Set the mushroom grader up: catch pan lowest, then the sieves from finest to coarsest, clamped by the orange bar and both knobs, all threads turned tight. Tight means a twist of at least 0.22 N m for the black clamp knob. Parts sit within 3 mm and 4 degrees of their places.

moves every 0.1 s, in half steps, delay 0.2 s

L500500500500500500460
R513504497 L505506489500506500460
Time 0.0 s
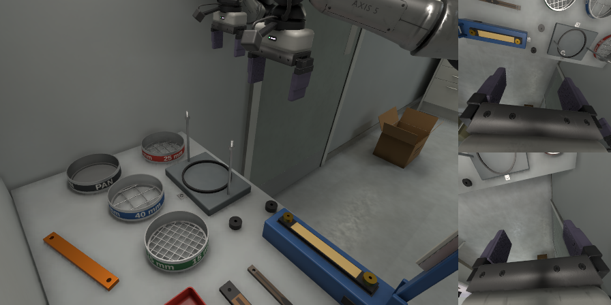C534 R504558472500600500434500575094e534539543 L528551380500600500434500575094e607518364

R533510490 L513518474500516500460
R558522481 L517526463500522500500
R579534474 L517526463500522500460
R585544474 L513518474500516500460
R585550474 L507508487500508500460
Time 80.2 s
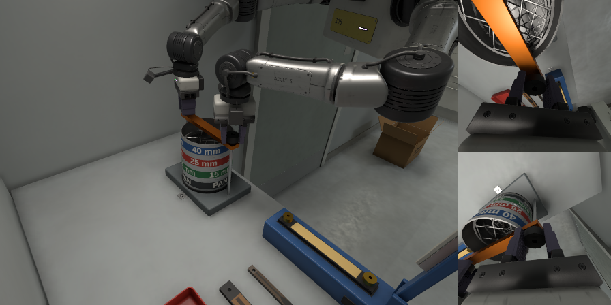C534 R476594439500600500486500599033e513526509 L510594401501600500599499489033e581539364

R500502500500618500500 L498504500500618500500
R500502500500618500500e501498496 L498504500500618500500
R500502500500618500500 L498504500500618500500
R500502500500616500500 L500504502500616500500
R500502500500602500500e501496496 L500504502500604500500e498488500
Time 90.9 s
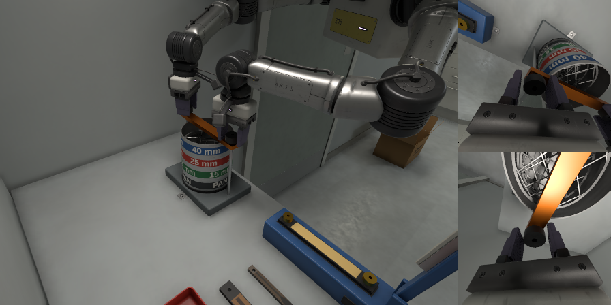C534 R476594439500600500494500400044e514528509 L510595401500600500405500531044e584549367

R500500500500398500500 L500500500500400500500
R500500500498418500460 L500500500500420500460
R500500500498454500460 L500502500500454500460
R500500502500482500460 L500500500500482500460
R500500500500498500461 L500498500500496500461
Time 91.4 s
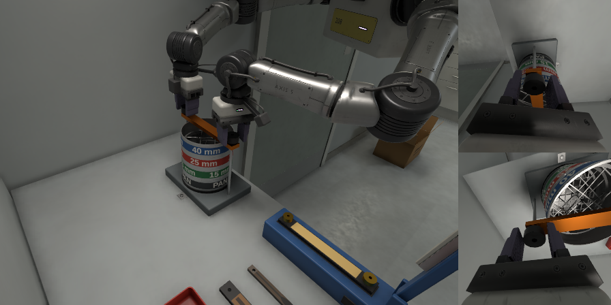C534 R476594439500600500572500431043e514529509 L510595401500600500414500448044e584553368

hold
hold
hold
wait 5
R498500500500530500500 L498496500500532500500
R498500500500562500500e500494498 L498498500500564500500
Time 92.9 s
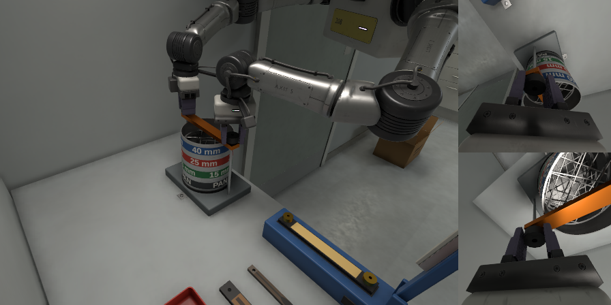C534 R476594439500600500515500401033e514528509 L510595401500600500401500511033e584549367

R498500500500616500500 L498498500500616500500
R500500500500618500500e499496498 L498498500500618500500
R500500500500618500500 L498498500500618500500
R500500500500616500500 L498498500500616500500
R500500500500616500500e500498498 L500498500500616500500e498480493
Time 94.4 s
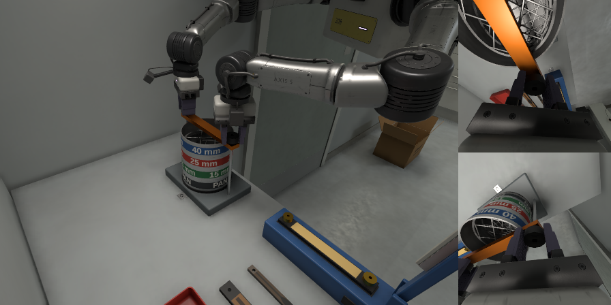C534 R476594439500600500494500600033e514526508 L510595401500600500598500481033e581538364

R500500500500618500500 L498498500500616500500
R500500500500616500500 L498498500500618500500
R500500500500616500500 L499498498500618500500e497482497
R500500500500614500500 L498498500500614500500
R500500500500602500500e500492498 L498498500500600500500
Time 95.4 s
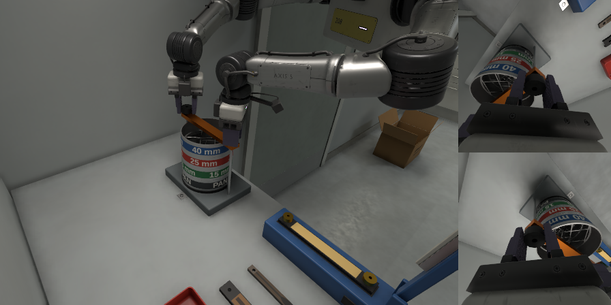C534 R476595439500600500600500500040e514525508 L510595401500600500475500403034e580533363

hold
R500500500500496500500 L502502500498496500500
R500500500500470500500 L500500500498470500500
R500500500500440500500 L500500500500440500500
R500500500500412500500 L500500500502412500500
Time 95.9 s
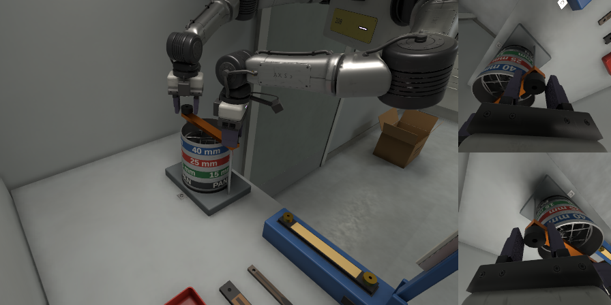C534 R476594439500600500600500508044e514525508 L509594401500600499483499401044e580533363

R500500500500394500500e500496500 L500500500500394500500
R500500500500386500500 L500500500500386500500
R500498500500384500500 L500500500500384500500e502506500
R500500500500384500500 L502500499500384500500
R500500500500384500500 L500500500500384500500
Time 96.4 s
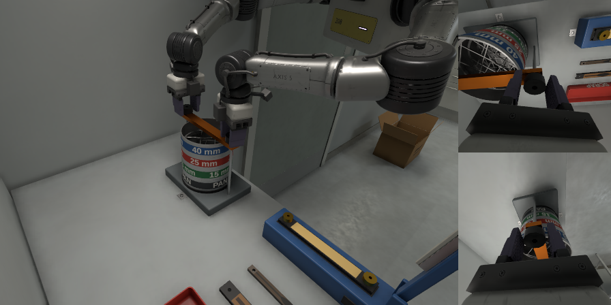C534 R476594439500600500563500578044e514525508 L509594401500600500559500420044e581536364

R500500500500384500500 L500502500500384500500
R500500500500384500500e500498500 L500500502500384500500
R500500500500384500500 L500500500500384500500
R500500498500384500500 L500500500500384500500e502506500
R500500500500384500500 L500500500500384500500
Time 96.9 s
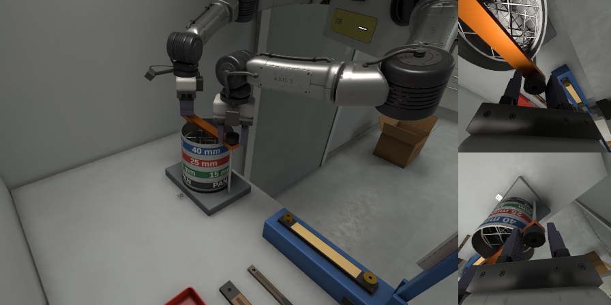C534 R476595439500600500465500594044e514526508 L510595401500600500599500510044e582539364

R500500500500384500500 L500500500500384500500
R500500500500384500500e500500500 L500500500500384500500
R500502500500384500500 L500500500500384500500
R500500500500384500500 L500500500500384500500
R500500500500384500500 L500500500500386500500e503512503
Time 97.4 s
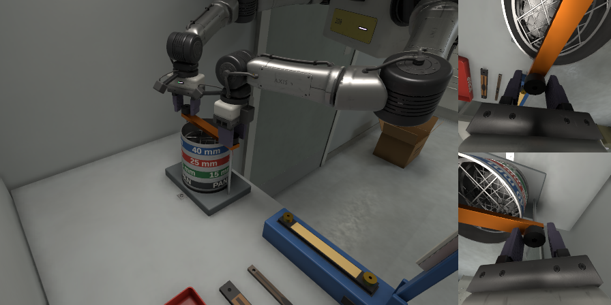C534 R476595439500600500402500518044e514527509 L509594401500600500542500591044e582542365

R500500500500384500500 L500500500500386500500
R500500500500384500500e500498498 L500500500500384500500
R500500500500384500500 L500500500500384500500
R500498500500384500500 L500500502500384500500e503512503
R500500500500384500500 L500500500500384500500
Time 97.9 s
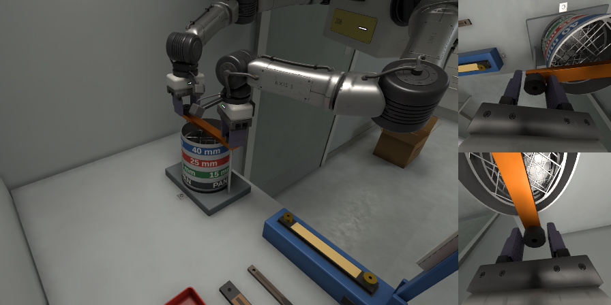C534 R476595439500600500434500425044e514528509 L510594401500600500444500583044e583546366

R500500500500384500500e500498498 L500500500500384500500
R500500500500384500500 L500502500500384500500
R500500500500386500500 L500500500500388502500
R500500500500400500500 L500500498500400500500
R500500500498420500460 L500500500500420500460e501510504
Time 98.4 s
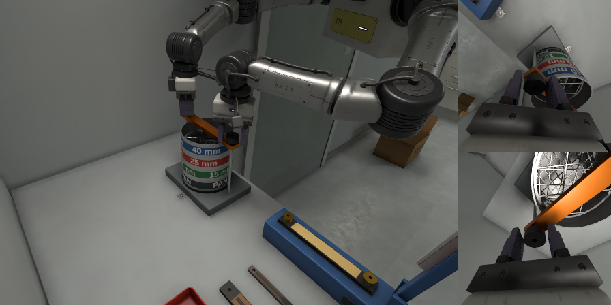C534 R476595439500600501531500405044e514529509 L509595401500600500400500494044e584551367

R500500500500452500460 L500500500500452500460
R500500500500482500460 L500500502500482500460
R500500498 L500500500500498500500
R500500500500500500466 L500500500500502500461
hold
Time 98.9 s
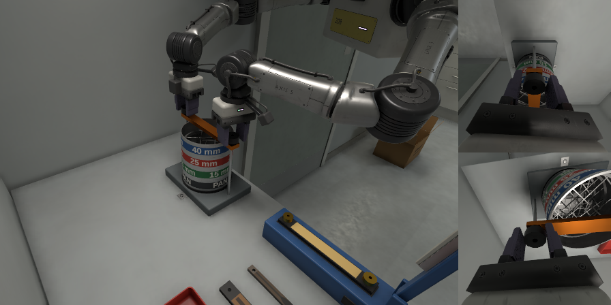C534 R476595439500600500572500430033e514529509 L510595401500600500414500448035e584552368

hold
hold
R500500500500532500500e500494500 L498500500500530500500
R500500500500564500500 L498500500500562500500
R500500500500592500500 L498500500500590500500
R500500500500606500500e500498502 L498500500500608502500
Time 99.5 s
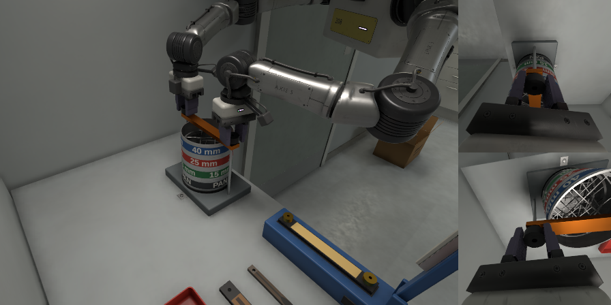C534 R476595439500600500561500421033e514528509 L510595401500600500408500461033e584551368

R500500500500614500500 L500500500500616502500
R500500500500616500500 L500500500500618500500e498478491
R500500500500618500500 L500500500500618500500
R500500500500618500500e499494498 L500500500500616500500
R500500500500618500500 L500500500500616500500
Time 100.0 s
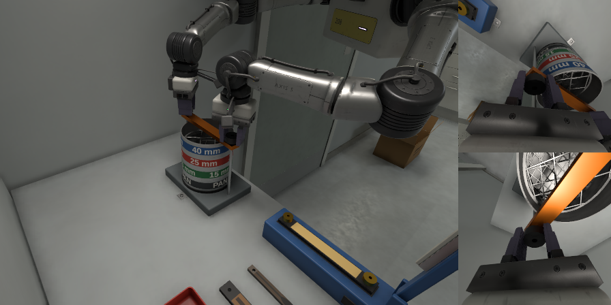C534 R476595439500600500470500405033e514528509 L510595401500600500416500554033e583547366

R500500500500616500500 L500500500500616500500
R500500500500616500500 L500500500500618500500e497482495
R500500500500618500500 L500500500500618500500
R500500500500618500500e499492496 L500500500500616500500
R500500500500618500500 L500500500500616500500
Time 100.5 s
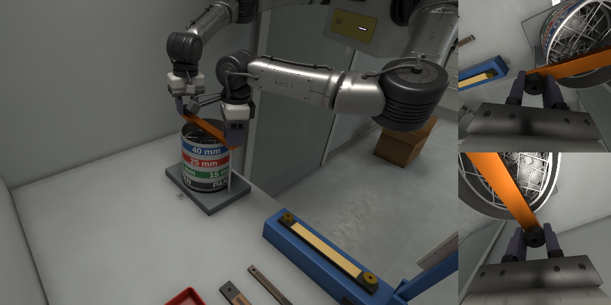C534 R476595439500600499401500488033e514528509 L509595401500600500514500599033e582543365

R500500500500616500500 L500500500500618500500
R500500500500616500500 L500500500500618500500
R500500500500618500500e501496496 L500500500500616500500e495482497
R500500500500618500500 L500500500500616500500
R500500500500618500500 L500500498500616500500
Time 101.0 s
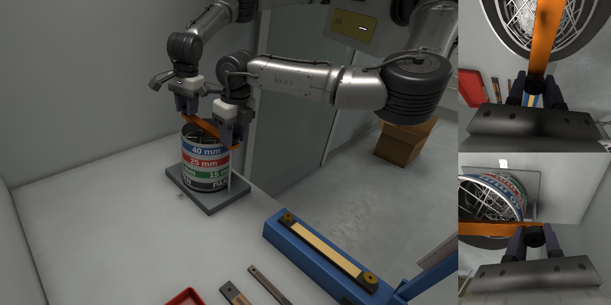C534 R476595439500600500432500573033e514527509 L510595401500600500588500547033e582539364

R500500500500616500500e500496498 L500500500500616500500
R500500500500618500500 L500500500500618500500
R500500500500618500500 L500500500500618500500
R500500500500616500500e501492496 L498500500500616500500
R500500500500616500500 L498500500500616500500
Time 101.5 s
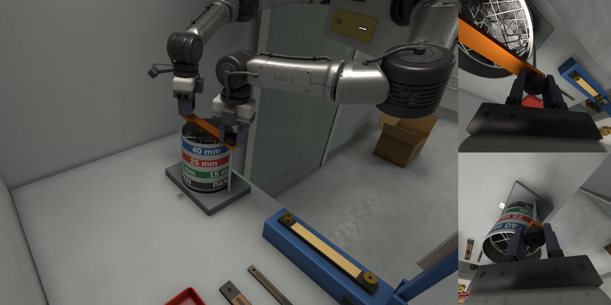C534 R476595439500600500529500596033e514526508 L510595401500600500585500448033e581537364

R500500500500618500500 L498500500500616500500e494482499
R500500500500616500500 L498500500500614500500
R500500500500600500500 L498500500500602500500
R500500500500580500511 L498500500498582500511
R500500500500548500500 L498500500500548500500
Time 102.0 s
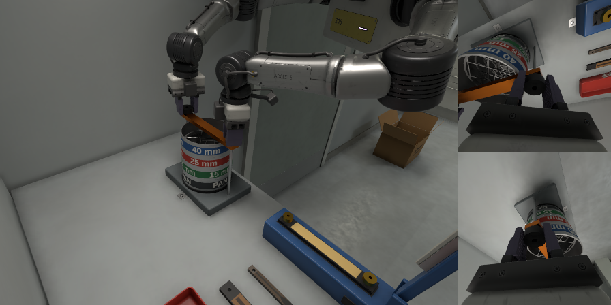C534 R476595439500600500599500517033e514525508 L510595401500600500492500400033e580534363

L498500500500518500500
hold
R500500500500500500500
hold
R500500500500496500500 L500500500500494500500
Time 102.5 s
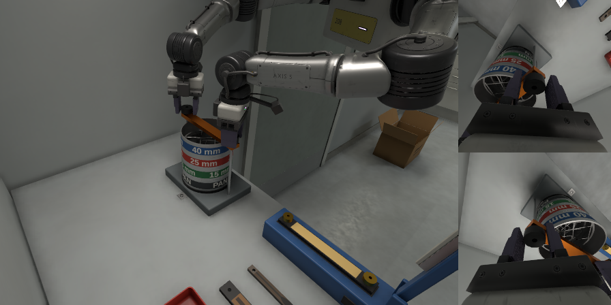C534 R476595439500600500600500496044e514526508 L509595401500600500471500404044e580533363

R500500500500470500500e500494498 L500500500500470500500
R500500500500440500500 L500500500500440500500
R498500500500410500500 L500500500500412500500
R500502500500394500500 L502500500500394500500
R500500500500386500500e499500504 L502500500500386500500e502506500
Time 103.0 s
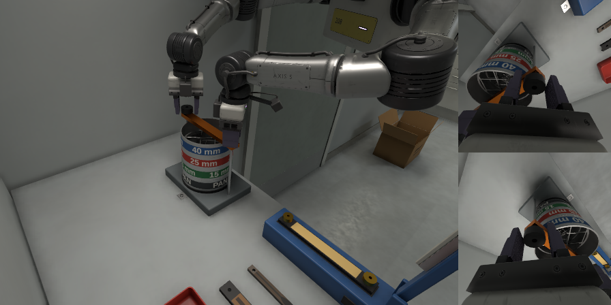C534 R476595439500600500597500524044e514525508 L509595401500600500500500400044e580534363

R500498500500384500500 L500500500500384500500
R498498500500384500500 L498500500500384500500
R500502500500384500500e500502502 L500500500500384500500
R502502500500384500500 L502500500500384500500
R500498500500382500500 L500500500500384500500
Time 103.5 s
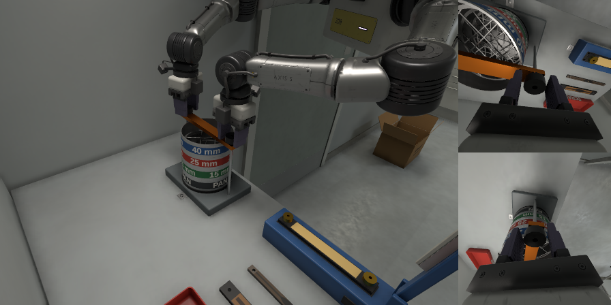C534 R476595439500600500531500595044e514526508 L509595401500600500585500447044e581537364

R500498500500384500500 L500500500500384498500e500504502
R500500500500384500500 L500500500500384498500
R500502500500384500500e499502496 L498498500500384500500
R500502500500384500500 L500502500500384500500
R500500500500384500500 L500500500500384500500
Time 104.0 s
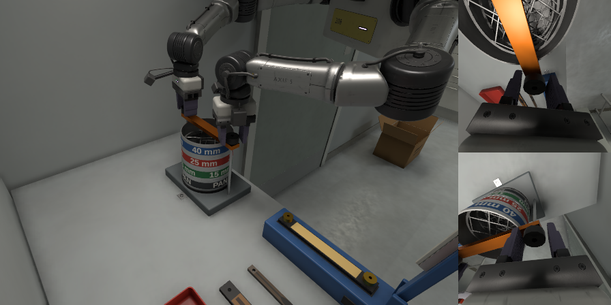C534 R476595439500600499433500575044e513527509 L509595401501600500589499546044e582539364

R500500500500384500500e500500498 L500500500500384500500
R500500500500384500500 L500500500500384500500
R500498500500382500500 L500502500500384500500
R500500500500384500500 L500500500500384500500e501510502
R500500500500384500500 L500500500500384500500
